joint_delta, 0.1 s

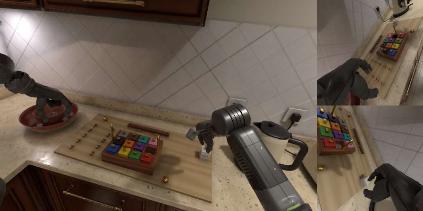R joints 93 56 -61 97 76 -84 1, 540 -299 177, 13 -22 -97, 85 53 0, 15, tips 15 26 124, 15 68 125, 6 44 74, -10 40 66, -22 39 60. L joints 115 65 -77 107 99 -82 17, 443 260 224, 0 0 -100, -87 50 0, 53, tips 15 -13 124, 24 -82 126, 6 -80 125, -10 -40 66, -22 -39 59. Torso joints 277. Base. Camera 46 -227 588, 85 20 -49, 28 -96 8

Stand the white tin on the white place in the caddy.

R498470450450425567446501t500500500i500500500m500500500r500500500l500500500 L505498503497503495500482t500490500i500508500m500508500r500500500l500500500 T496 B500500500
